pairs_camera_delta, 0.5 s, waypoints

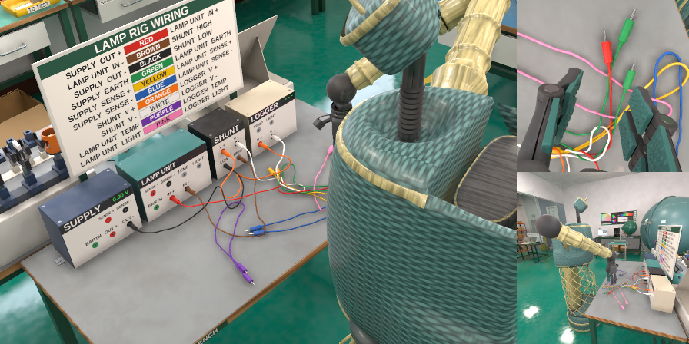R 258 -59 1913, 9 78 62, -9 63 -77, 51. Base. Camera 2064, -8 -78 -62

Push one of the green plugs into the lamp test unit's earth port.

position x=+4 y=+60 z=-3 rotation rx=-0.1 ry=-0.1 rz=+0.0 grip=-21 | base forward=+0 left=+0 turn_left=+0.0
